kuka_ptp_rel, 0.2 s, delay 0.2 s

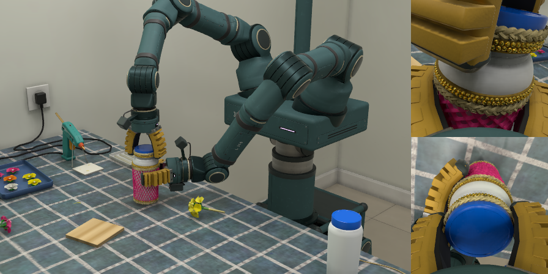R joints -6 61 16 74 -41 58 -165, 641 -9 143, 1 0 -100, 43 -90 0, 56. L joints 15 76 16 101 -40 -67 153, 648 -14 84, 84 -54 0, -54 -84 0, 66. Torso joints 94. Camera 1468 1134 671, -64 -70 -33, -74 68 -1

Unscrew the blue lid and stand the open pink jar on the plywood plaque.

R: PTP_REL {A1 -0.15, A2 -1.39, A3 0.56, A4 -0.24, A5 0.59, A6 1.65, A7 -0.50}
R: GRIP(46.1)
L: GRIP(56.1)
